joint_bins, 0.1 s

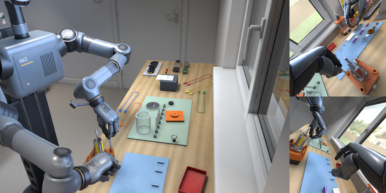R joints 64 35 -29 31 117 -87 -87, 694 -183 178, 4 49 -87, 8 86 50, 18, tips 17 23 123, 26 70 125, 6 44 75, -13 40 67. L joints 66 43 -80 118 32 -81 95, 538 -16 153, 3 -3 -100, -100 0 -3, 0, tips 17 -40 123, 24 -54 125, 6 -51 124, -13 -41 59. Torso joints 680. Base. Camera 1133 -595 797, -50 71 -49, 83 56 -3

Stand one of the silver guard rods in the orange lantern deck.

128 128 128 129 128 128 128 47 128 128 128 128 128 128 128 128 128 128 128 128 128 128 128 128 128 128 128 0 128 129 128 128 128 128 128 127 128 128 128 128 128 128 128 128
